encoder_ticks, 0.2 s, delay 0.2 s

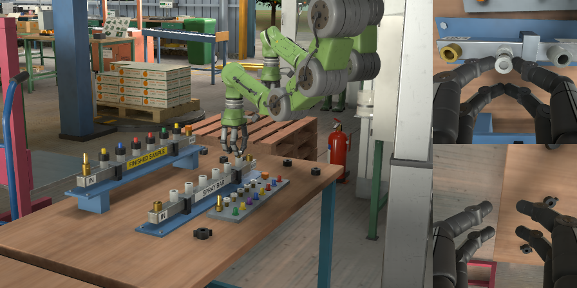R joints 40 -4 76 38 125 141 -5, 433 -496 204, 0 0 -100, 0 100 0, 28, tips 18 -22 147, 18 21 147, -18 21 147, -18 -21 147. L joints -41 18 26 60 133 130 74, 458 -137 107, 0 0 -100, 17 99 0, 15, tips 18 14 146, 18 -18 146, -18 -6 144, -18 6 144. Torso joints 789. Base. Camera -148 1669 633, 34 -91 -26, -94 -35 0
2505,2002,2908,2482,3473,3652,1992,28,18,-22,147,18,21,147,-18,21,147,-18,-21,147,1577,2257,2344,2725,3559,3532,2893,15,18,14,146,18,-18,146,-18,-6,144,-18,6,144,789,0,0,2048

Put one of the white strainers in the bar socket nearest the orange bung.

2505,2003,2907,2481,3474,3652,1993,28,18,-22,147,18,21,147,-18,21,147,-18,-21,147,1576,2262,2320,2724,3583,3494,2917,1,18,4,142,18,-2,140,-18,4,139,-18,-4,139,789,0,0,2048
